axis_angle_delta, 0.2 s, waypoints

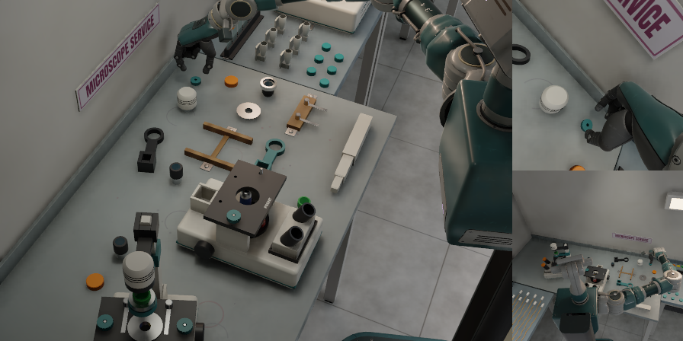R 603 -489 56, -1 0 -100, 100 -5 -1, 23, tips 15 21 124, 15 74 126, 6 43 74, -10 40 66, -22 39 60. Base. Camera 385 862 1186, 3 -68 -73, -99 -9 5

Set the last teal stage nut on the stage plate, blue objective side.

position: 0.0 -0.4 -1.0; rotation: 0.85 -0.53 0.01 0.5; gripper: 2.3; thumb: 0.0 0.0 0.0; index: 0.0 0.0 0.0; middle: 0.0 0.0 0.0; ring: 0.0 0.0 0.0; little: 0.1 0.0 -0.1
base: 0.0 0.0 0.0
